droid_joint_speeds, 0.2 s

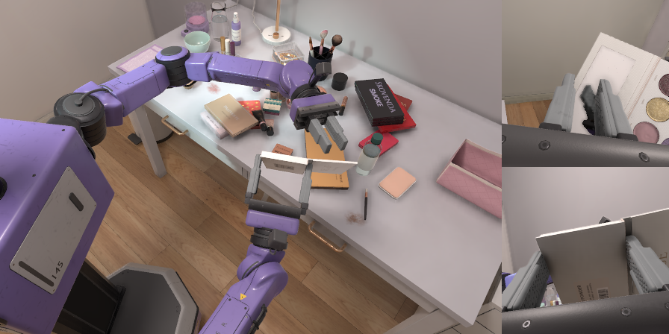R joints 87 18 82 84 76 -50 42, 528 163 367, 7 87 49, 100 -7 -1, 85. L joints 73 66 115 86 149 55 -87, 625 243 356, 45 -90 0, -89 -44 8, 26. Torso joints 709. Camera 524 -225 882, -9 59 -80, 99 15 0

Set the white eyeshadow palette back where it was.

[-0.13, -0.10, 0.17, 0.04, 0.25, 0.34, -0.70, 0.17, 0.03, 0.45, -0.01, 0.57, -0.16, -0.37, 0.11, 0.73, 0.000]
